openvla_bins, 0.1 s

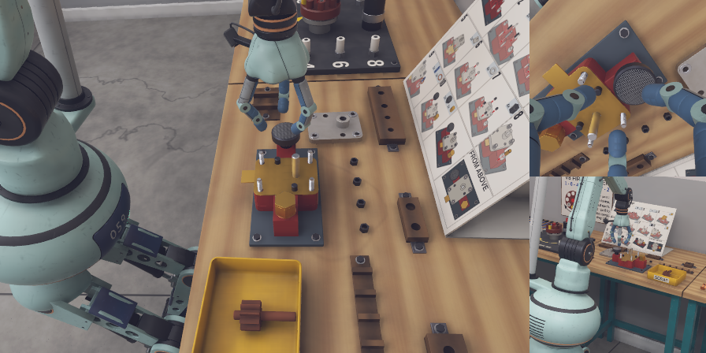R 25 -95 667, 6 69 72, 94 -28 19, 48, tips 0 -31 147, 28 16 147, -28 16 147. Base. Camera 1359, -7 -69 -72

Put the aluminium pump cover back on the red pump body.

141 118 137 127 118 118 69 128 128 128 128 128 128 128 128 128 128 128 128
